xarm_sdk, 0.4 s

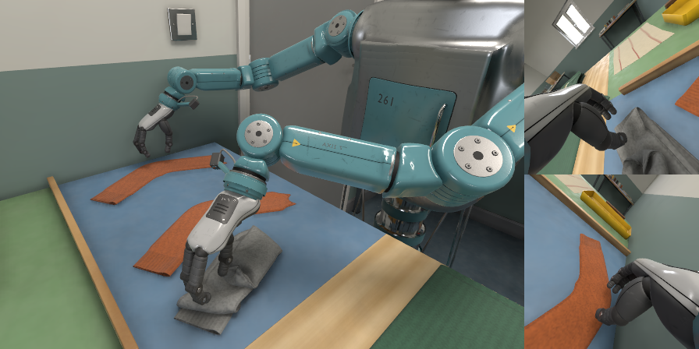R 553 -504 856, 0 0 -100, 100 -6 0, 44, tips 15 17 124, 21 76 125, 4 76 125. L 648 44 865, 9 4 -100, -90 -43 -10, 39, tips 15 -20 124, 21 -74 125, 4 -74 125. Base. Camera 775 344 1216, -52 -71 -47, -81 58 2
right.set_servo_cartesian([552.8, -503.8, 855.9, 180.0, -0.1, 86.5])
right.set_gripper_position(390)
right.move_thumb(15.3, 17.3, 124.2)
right.move_index(21.0, 76.4, 125.1)
right.move_middle(4.0, 76.3, 125.5)
left.set_servo_cartesian([648.0, 43.8, 865.0, -174.4, 0.0, -64.4])
left.set_gripper_position(348)
left.move_thumb(15.0, -19.8, 124.1)
left.move_index(21.0, -74.0, 125.1)
left.move_middle(3.9, -74.1, 125.0)
base.move(0.0, 0.0, 0.0)

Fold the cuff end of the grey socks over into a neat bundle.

right.set_servo_cartesian([552.7, -503.8, 855.5, 180.0, -0.2, 86.5])
right.set_gripper_position(389)
right.move_thumb(14.9, 16.8, 124.3)
right.move_index(20.9, 76.4, 125.0)
right.move_middle(4.0, 76.4, 125.5)
left.set_servo_cartesian([658.4, 52.3, 855.1, -180.7, 0.5, -62.6])
left.set_gripper_position(352)
left.move_thumb(15.2, -19.3, 124.1)
left.move_index(21.0, -74.3, 125.1)
left.move_middle(3.7, -73.5, 125.0)
